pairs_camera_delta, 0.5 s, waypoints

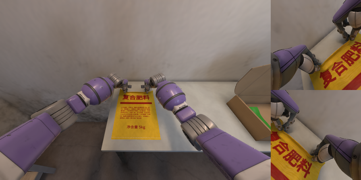R 87 6 734, 0 68 74, -17 -73 67, 0, tips 15 37 126, 23 49 125, 8 49 126, -10 40 64. L -77 6 735, 0 68 73, -18 72 -67, 0, tips 16 -38 125, 24 -50 126, 8 -50 125, -10 -40 64. Base. Head 0 46. Camera 1385, 0 -70 -72

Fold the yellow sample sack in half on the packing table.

R: position x=+3 y=+6 z=-101 rotation rx=-1.2 ry=+0.1 rz=+0.0 thumb thumb_x=+3 thumb_y=+27 thumb_z=-11 index index_x=-3 index_y=-13 index_z=-6 middle middle_x=-3 middle_y=-12 middle_z=-7 ring ring_x=+0 ring_y=+1 ring_z=-6 | L: position x=+0 y=+6 z=-100 rotation rx=-1.2 ry=-0.3 rz=+0.0 grip=+1 thumb thumb_x=+1 thumb_y=-23 thumb_z=-10 index index_x=-4 index_y=+12 index_z=-5 middle middle_x=-3 middle_y=+10 middle_z=-6 ring ring_x=+0 ring_y=+0 ring_z=-5 | base forward=+0 left=+0 turn_left=+0.0
